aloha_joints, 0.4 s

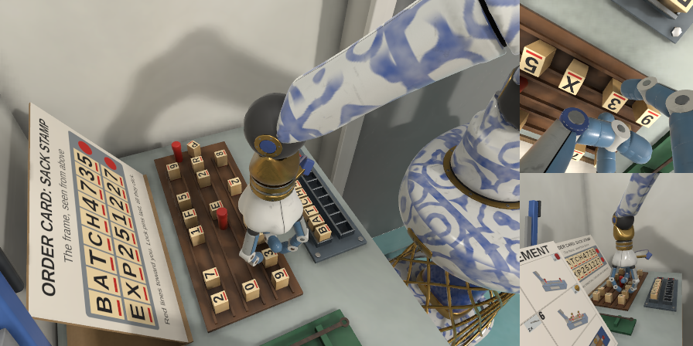R joints -32 39 -49 115 41 45 -129, 474 -53 50, 1 -1 -100, 4 100 -1, 36, tips 0 29 102, 21 12 146, -22 12 147. Torso joints 550. Base. Camera 627 233 568, -29 -62 -73, -91 42 1
[-0.551, 0.673, -0.848, 2.002, 0.710, 0.782, -2.252, 0.25, 0.000, 0.029, 0.102, 0.021, 0.012, 0.146, -0.022, 0.012, 0.147, 0.550, 0.000, 0.000, 0.000]

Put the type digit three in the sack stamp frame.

[-0.534, 0.687, -0.826, 2.006, 0.727, 0.760, -2.266, 0.25, 0.000, 0.028, 0.102, 0.021, 0.012, 0.146, -0.022, 0.012, 0.147, 0.550, 0.000, 0.000, 0.000]
